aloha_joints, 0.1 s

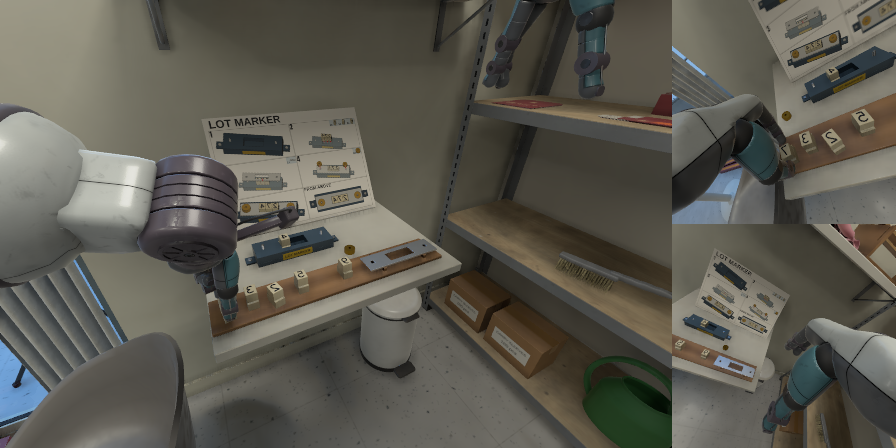R joints 149 75 -65 113 -89 101 -142, 593 -407 371, 0 0 -100, 100 0 0, 119, tips 21 -14 152, 30 130 154, 6 130 155. L joints 150 35 -110 127 67 -87 112, 654 50 46, 0 1 -100, -95 -32 0, 20, tips 22 -30 153, 23 -86 155, 9 -54 93. Torso joints 274. Camera 266 -27 397, 82 -26 -51, -30 -96 0
[2.616, 0.605, -1.921, 2.219, 1.165, -1.513, 1.959, 0.17, 0.022, -0.030, 0.153, 0.023, -0.086, 0.155, 0.009, -0.054, 0.093, 2.593, 1.307, -1.133, 1.980, -1.559, 1.769, -2.482, 1.00, 0.021, -0.014, 0.152, 0.030, 0.130, 0.154, 0.006, 0.130, 0.155, 0.274]

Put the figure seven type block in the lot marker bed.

[2.615, 0.605, -1.921, 2.220, 1.164, -1.512, 1.959, 0.15, 0.022, -0.032, 0.153, 0.023, -0.083, 0.155, 0.009, -0.054, 0.093, 2.593, 1.307, -1.133, 1.980, -1.559, 1.769, -2.482, 1.00, 0.021, -0.014, 0.152, 0.030, 0.130, 0.154, 0.006, 0.130, 0.155, 0.274]
